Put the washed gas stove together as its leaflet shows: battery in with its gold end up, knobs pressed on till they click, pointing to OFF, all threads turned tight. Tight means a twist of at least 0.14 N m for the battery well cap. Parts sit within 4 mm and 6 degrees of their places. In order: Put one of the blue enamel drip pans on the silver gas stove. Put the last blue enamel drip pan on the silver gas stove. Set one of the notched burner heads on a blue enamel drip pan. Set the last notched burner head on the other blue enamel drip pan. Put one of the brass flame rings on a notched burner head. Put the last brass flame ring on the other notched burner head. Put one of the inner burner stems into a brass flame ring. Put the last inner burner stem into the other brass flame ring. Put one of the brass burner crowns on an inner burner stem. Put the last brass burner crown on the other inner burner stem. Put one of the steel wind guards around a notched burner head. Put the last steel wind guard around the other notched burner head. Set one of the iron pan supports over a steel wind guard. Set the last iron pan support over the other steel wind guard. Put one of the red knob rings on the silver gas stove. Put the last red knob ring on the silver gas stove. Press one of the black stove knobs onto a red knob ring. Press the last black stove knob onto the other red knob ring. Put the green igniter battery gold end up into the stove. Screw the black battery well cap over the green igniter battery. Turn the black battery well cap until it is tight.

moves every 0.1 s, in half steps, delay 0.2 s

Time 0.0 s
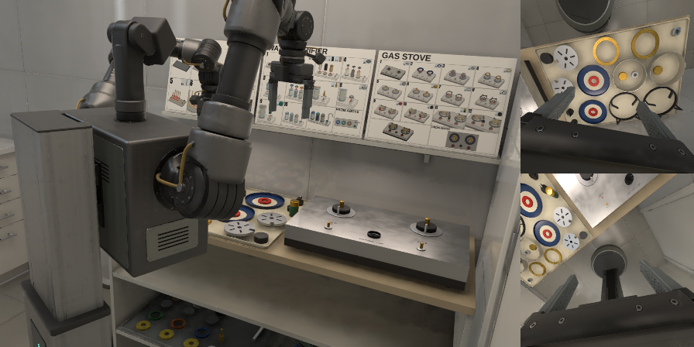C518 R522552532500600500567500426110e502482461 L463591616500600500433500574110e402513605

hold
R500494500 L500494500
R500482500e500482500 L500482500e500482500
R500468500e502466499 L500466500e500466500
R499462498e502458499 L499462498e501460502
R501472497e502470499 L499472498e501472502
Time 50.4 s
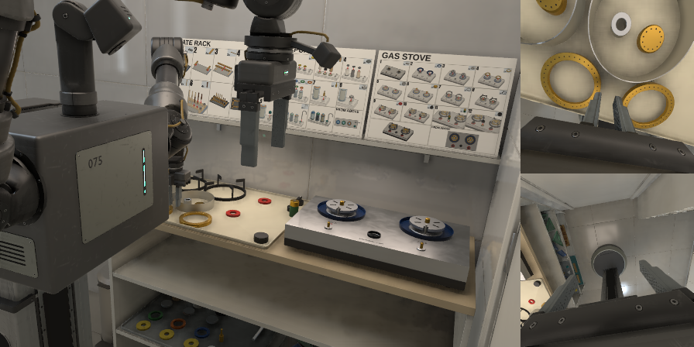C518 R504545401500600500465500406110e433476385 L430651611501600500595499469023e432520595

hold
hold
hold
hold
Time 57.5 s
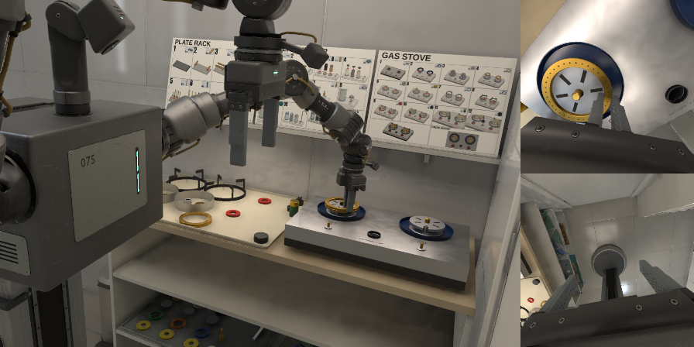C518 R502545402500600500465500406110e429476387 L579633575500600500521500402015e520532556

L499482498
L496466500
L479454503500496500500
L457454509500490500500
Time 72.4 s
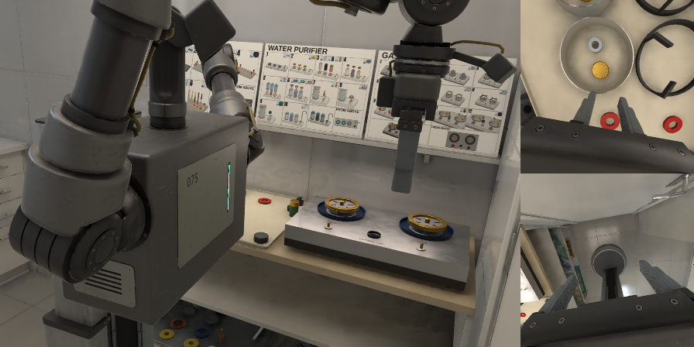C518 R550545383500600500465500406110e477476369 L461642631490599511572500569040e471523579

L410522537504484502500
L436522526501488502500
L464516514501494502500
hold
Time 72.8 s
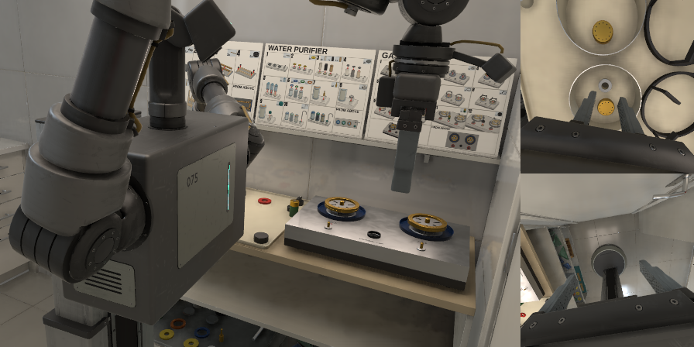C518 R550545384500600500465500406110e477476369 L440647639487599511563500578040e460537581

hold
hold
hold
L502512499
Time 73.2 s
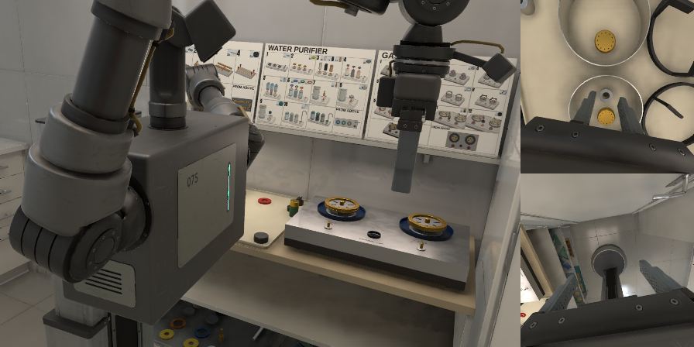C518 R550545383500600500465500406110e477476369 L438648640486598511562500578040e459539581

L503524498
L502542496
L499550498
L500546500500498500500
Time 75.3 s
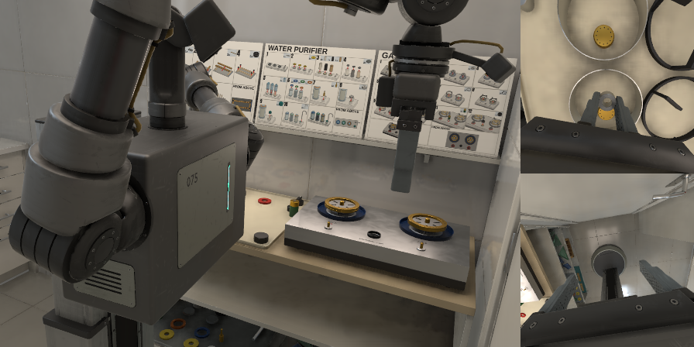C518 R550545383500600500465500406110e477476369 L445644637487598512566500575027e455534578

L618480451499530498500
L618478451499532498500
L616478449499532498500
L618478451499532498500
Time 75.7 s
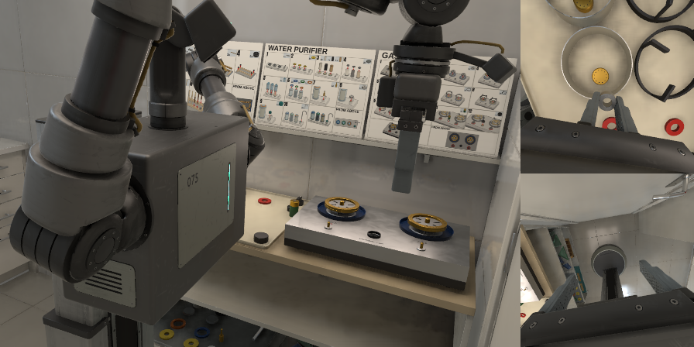C518 R550545384500600500465500406110e477476369 L464640629489598514578500563027e461525577

L618478451500530500500
L616478452498530501500
L618480451498532501500
L616480452499532498500
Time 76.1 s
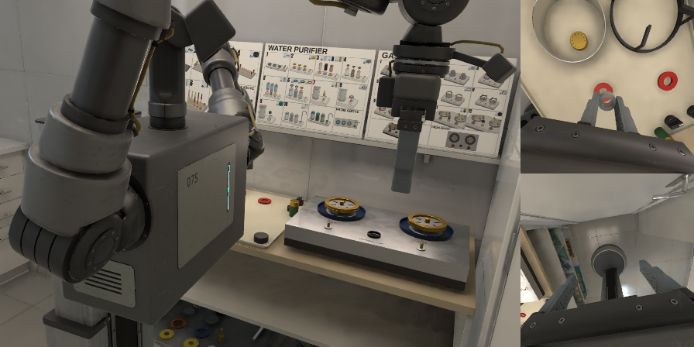C518 R550545383500600500465500406110e477476369 L486636620492598516589500545027e471518576

L616480449499532498500
L616478449499530498500
L618478451500530500500e555494498
L616478452500530500500e548502502
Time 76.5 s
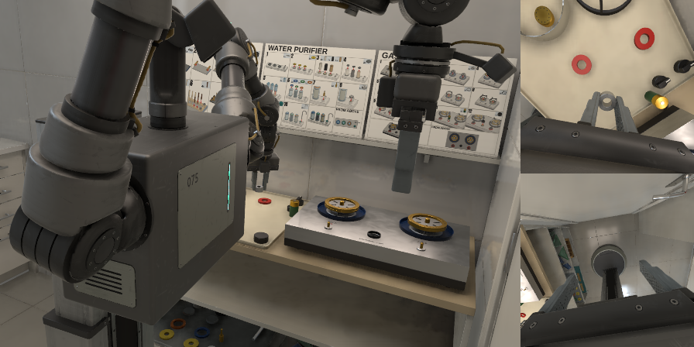C518 R550545384500600500465500406110e477476369 L509632611496598517597500525027e483513575

L618478451500532500500
L616478452500532500500
L619480450499532498500
L619480450499530498500
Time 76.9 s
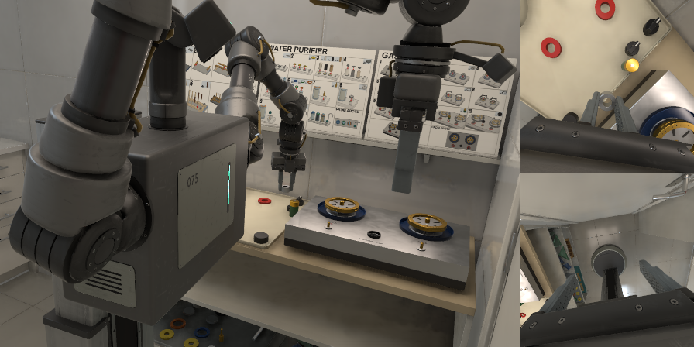C518 R550545384500600500465500406110e477476369 L532628602499598518600500505027e493513575

L618482451500530500500
L616486449500532500500
L619490450500532500500
L619492450499532498500
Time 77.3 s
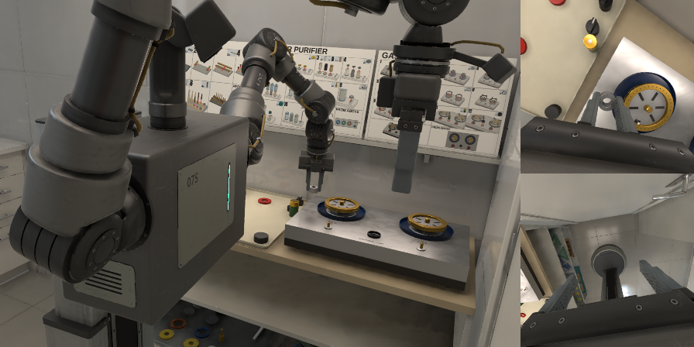C518 R550545383500600500465500406110e477476369 L555624593503598517599500484027e507514574

L619494450499532498500
L618494448499532498500
L616496449502532499500
L619494450502532499500e592510452
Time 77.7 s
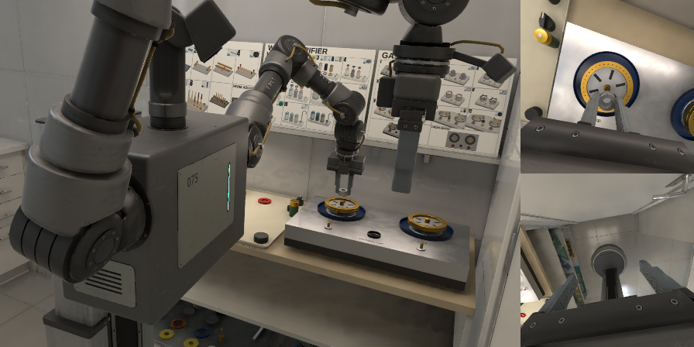C518 R550545384500600500465500406110e477476369 L578622583506599516593500463027e522518572

L619494450499530498500e593504440
L620492447499530498500e592504431
L620492447499532498500
L620492447501532497500
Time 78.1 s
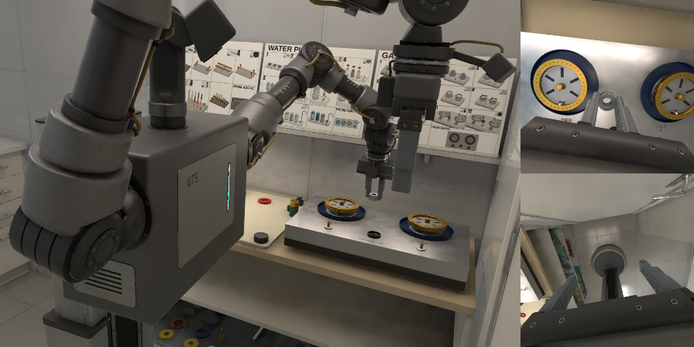C518 R550545384500600500465500406110e477476369 L601621574509599515583501444027e541521564

L619492450501532497500
L613492451501530497500
L590494460499524498500
L561494473499518498500
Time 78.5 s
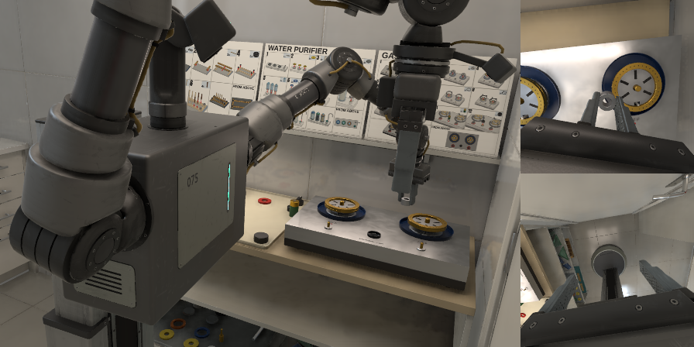C518 R550545384500600500465500406110e477476369 L624620565512599512570501429027e558524549

L531494486
L510496497
hold
hold
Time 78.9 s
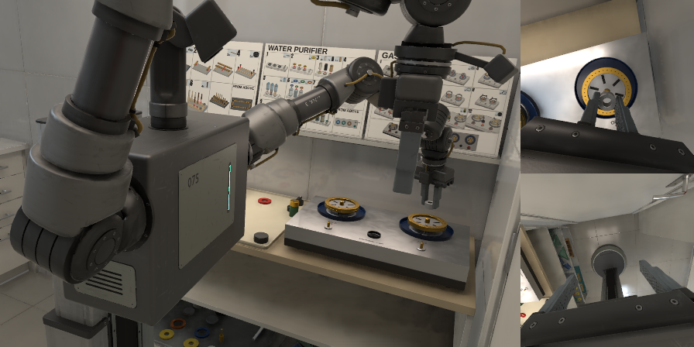C518 R551545383500600500465500406110e477476369 L637620559513599510560500420027e567528539

hold
L500514500
L500528500
L498540501
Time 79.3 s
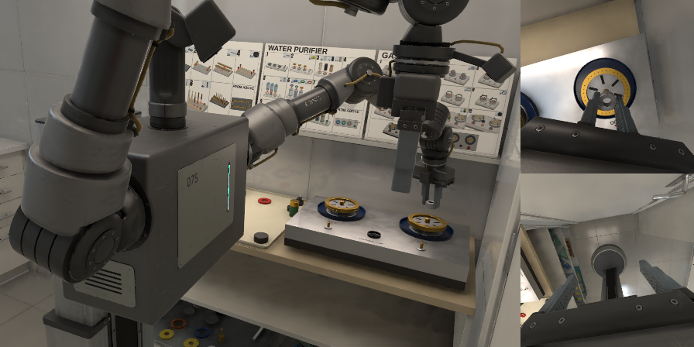C518 R550545383500600500465500406110e477476369 L638620559514598510560500420027e567529539

L500542500
L500538500
L500528500
L500522500
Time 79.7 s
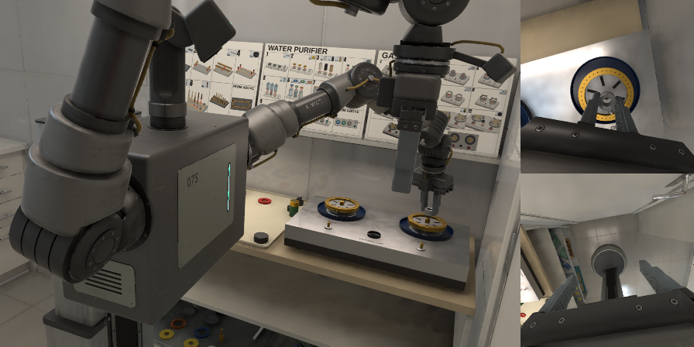C518 R550545384500600500465500406110e477476369 L638626559514598510560500420027e568532540

L500518500
hold
hold
L499500498
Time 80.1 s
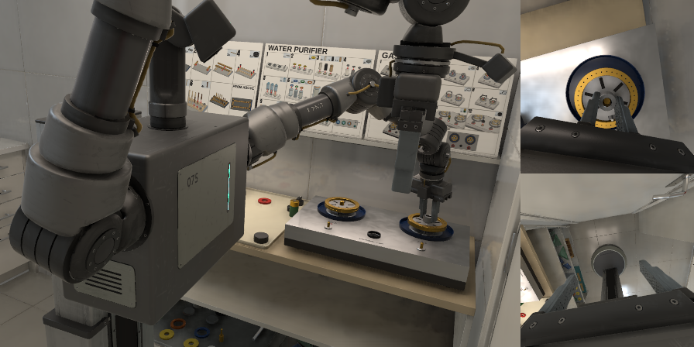C518 R550545383500600500465500406110e477476369 L638632559514598510560500420027e569535540

hold
hold
L500500500500500500512
hold
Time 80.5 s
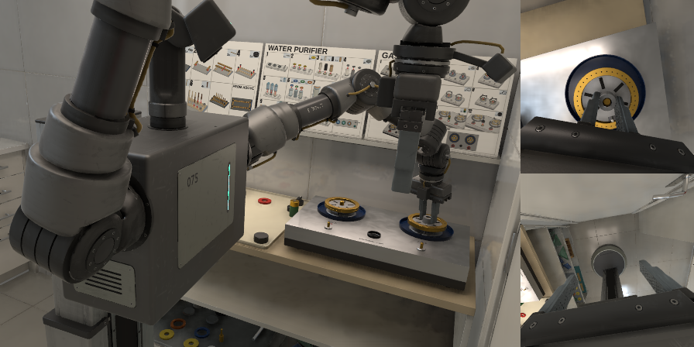C518 R550545383500600500465500406110e477476369 L638632559514598510560500420027e569535540

hold
hold
L500490500
L497476499
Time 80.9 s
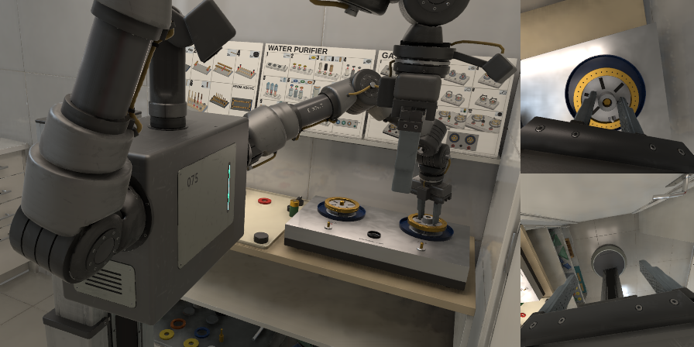C518 R550545384500600500465500406110e477476369 L638632559514598510560500420039e569535540

L488462500500504500500
L472454503500508500500
L445460509499518503500
L413476514499528503500
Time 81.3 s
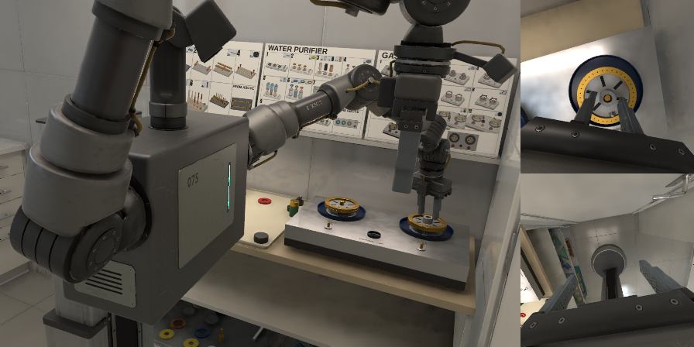C518 R550545383500600500465500406110e477476369 L637627559514598510559500419039e568533541

L392494518499536505500
L380500518499538505500
L377502517497540507500
L377504517497540507500
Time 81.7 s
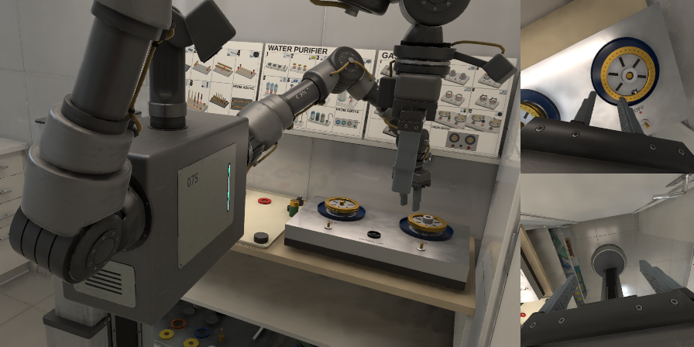C518 R550545383500600500465500406110e478476369 L620623561514599507543500409039e556523550

L379504516499540505500
L377502517499540505500
L376502518500540507500
L377500520500540507500e422464518
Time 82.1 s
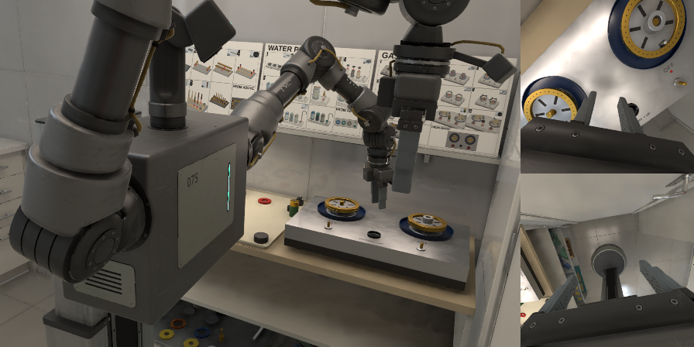C518 R550545383500600500465500406110e477476369 L596624564513599502517500401039e539517563

L378502521501540506500e426462509
L377502520501540506500e426462505
L377506520501540506500e430470504
L380514520501538506500e438478505
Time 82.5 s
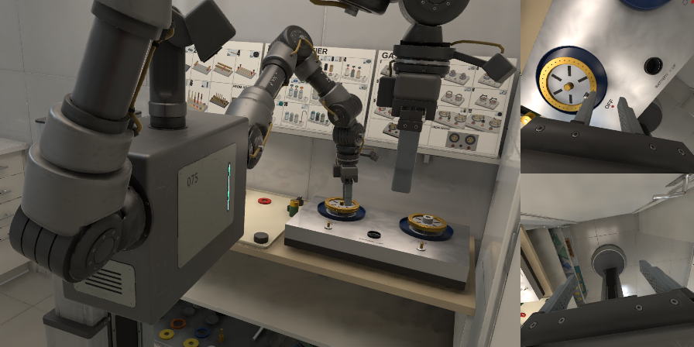C518 R550545384500600500465500406110e477476369 L573624568509600499490500401039e523511567

L381524519500538504500e446488507
L383532518500538504500
L383536518501538506500
L384538520503538505500
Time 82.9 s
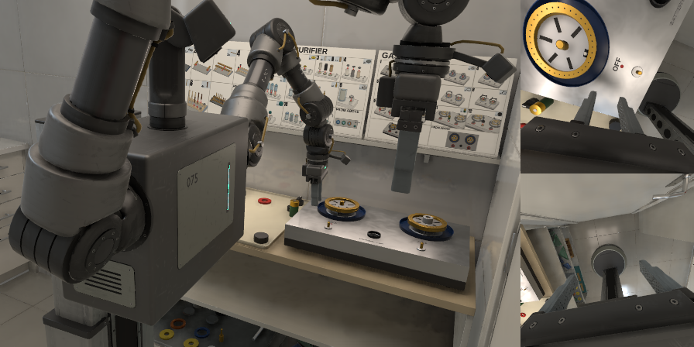C518 R550545383500600500465500406110e477476369 L549628571506600498464500407039e510507568

L386544519503538505500
L394554517502536503500
L401564517502532503500
L407568516502530503500
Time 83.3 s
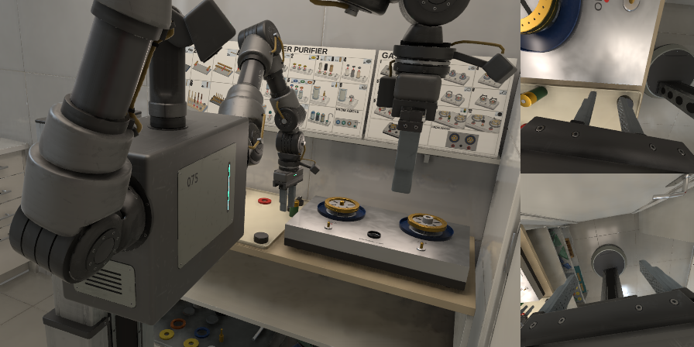C518 R550545383500600500465500406110e477476369 L527636575503600499442500419039e501508571

L422562514502526503500
L445548509502518503500
L470530504503510501500
hold
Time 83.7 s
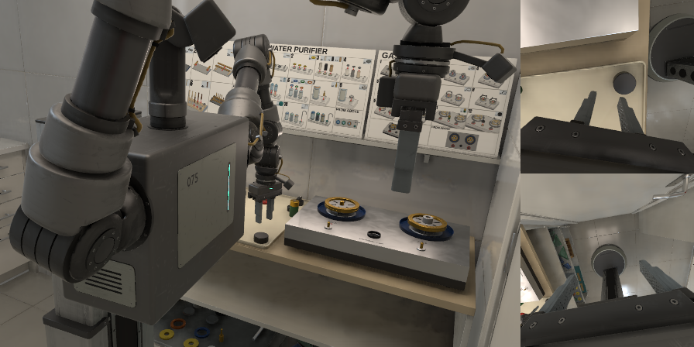C518 R550545384500600500465500406110e477476369 L510648577501600499427500431039e496516577

hold
hold
hold
hold
B496500500
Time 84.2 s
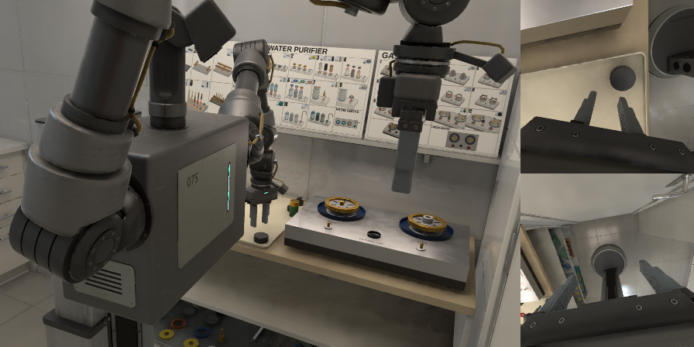C518 R550545383500600500465500406110e477476369 L508651578500600500426501433039e496519579

B489500500
B480500500
B472500500
B464500500
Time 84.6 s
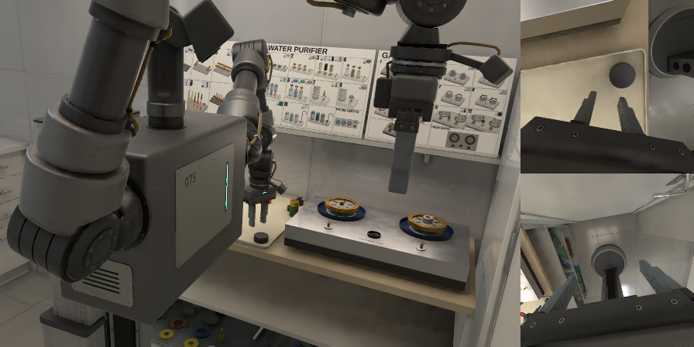C518 R549545384500600500465500406110e476476369 L506651579500600501426500433039e494519580

B457500499
B451500499
B445500500
B440500500
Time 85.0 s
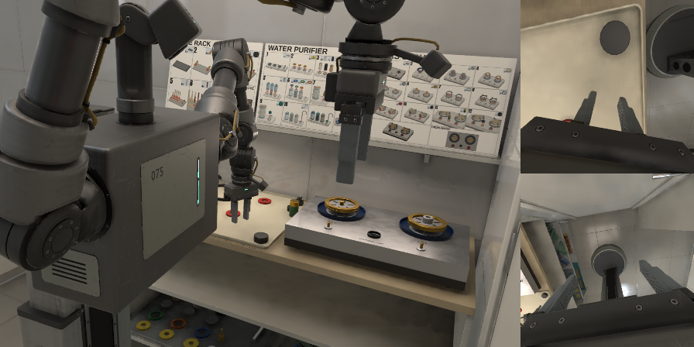C518 R532545390500600500465500406110e462476374 L490651584500600500426501433039e480519585

B435500500
B432500501
B429500501
B428500501
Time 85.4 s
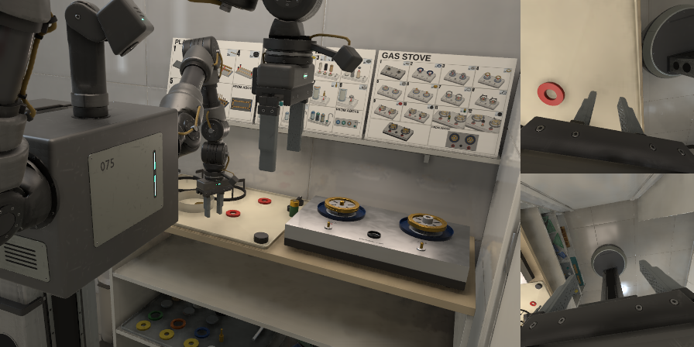C518 R508545400500600500465500406110e438476383 L465651594500600500426501433039e457519594

B428500501
B428500501
B429500500
L500500500 B431500500
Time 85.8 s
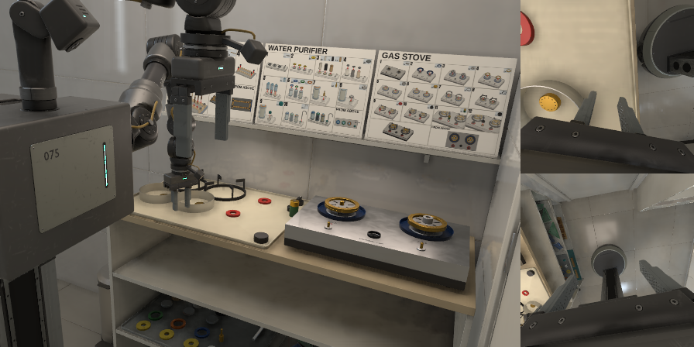C518 R479545411500600500465500406110e410476394 L436651605500600500426501433039e428519604

B436500500
B441500501
B445500501
B452500500
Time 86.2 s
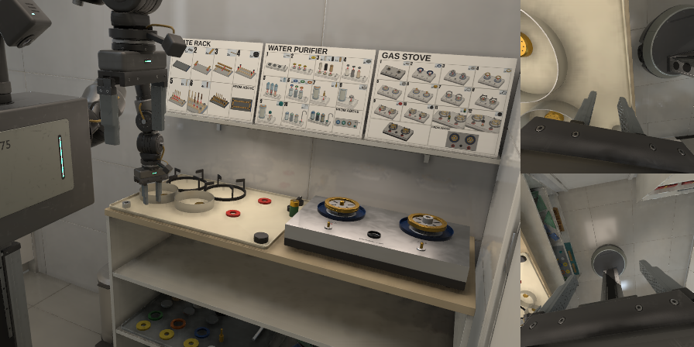C518 R449545422500600500465500406110e377476406 L406651616501600500426501433039e394519617

B459500500
B466500500
B472500501
B480500500
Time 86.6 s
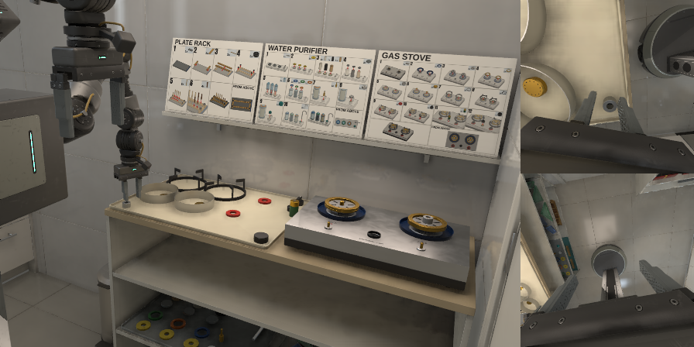C518 R433545428500600500465500406110e363476412 L390651622501600500426501433039e380519622

B490500500
hold
hold
hold
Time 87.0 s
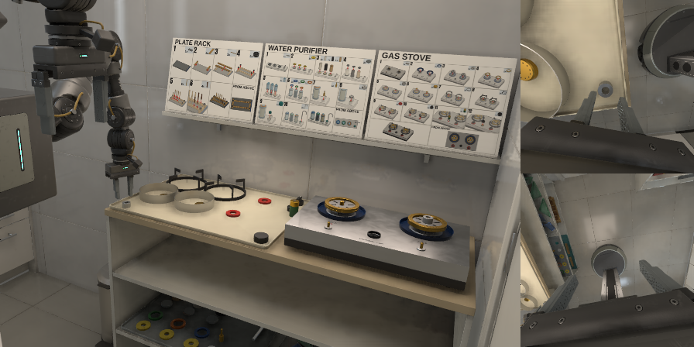C518 R426545430500600500465500406110e354476415 L383651624501600500426501433039e372519625

hold
hold
hold
hold
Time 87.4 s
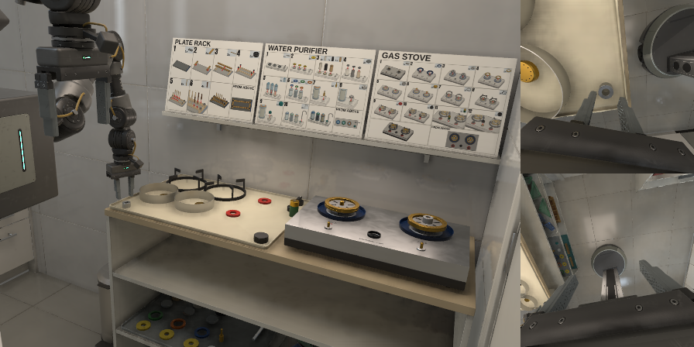C518 R427545430500600500465500406110e355476415 L384651624500600500426501433039e372519625

hold
hold
hold
hold
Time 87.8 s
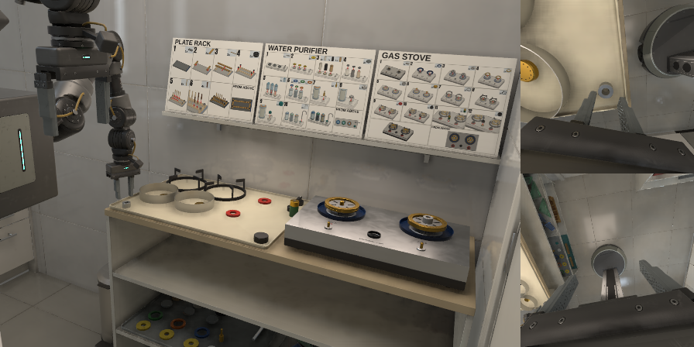C518 R427545430500600500465500406110e355476415 L384651624500600500426501433039e372519625

L502508499
L504516500
L507530500
L507536500500502500500
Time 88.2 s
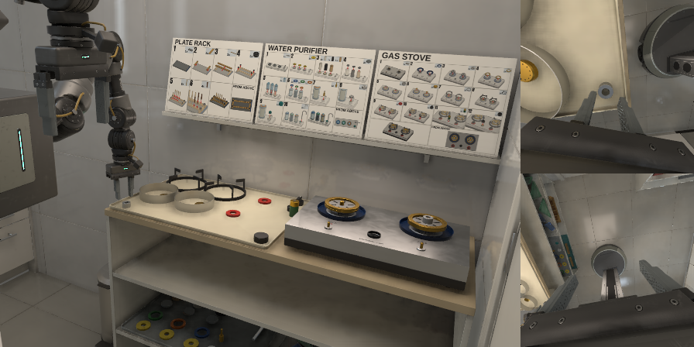C518 R427545430500600500465500406110e355476415 L384652624500600500426501433039e372520625

L504534500
L503524501
L500512500
L499504498
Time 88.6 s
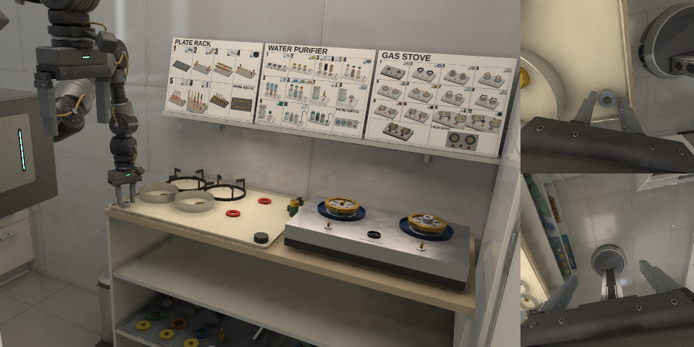C518 R427545430500600500465500406110e355476415 L385658624500600500425500433039e375526628

hold
L500500500500500500480
hold
hold
hold
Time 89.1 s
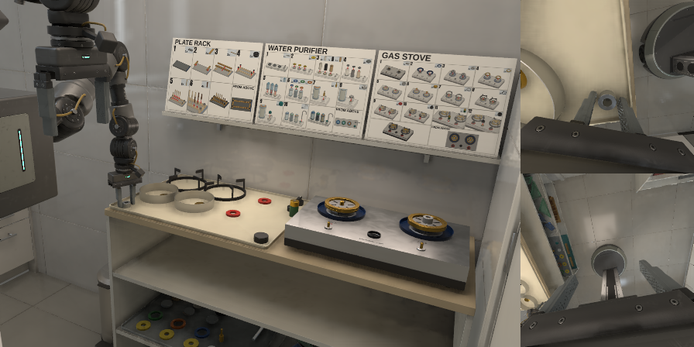C518 R427545430500600500465500406110e355476415 L385659624500600500425501433039e375527629

hold
hold
L500496500500500500490
L502484499
L504468500
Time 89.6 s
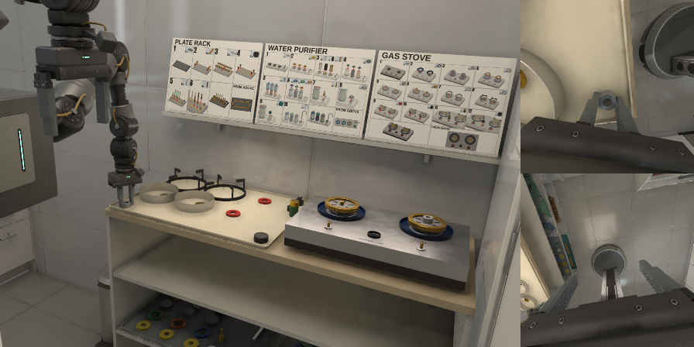C518 R427545430500600500465500406110e355476415 L385659624500600500425500433029e375527629

L521454497500496500500
L545446494500492500500
L577452492500490500500
L600460492500486500500
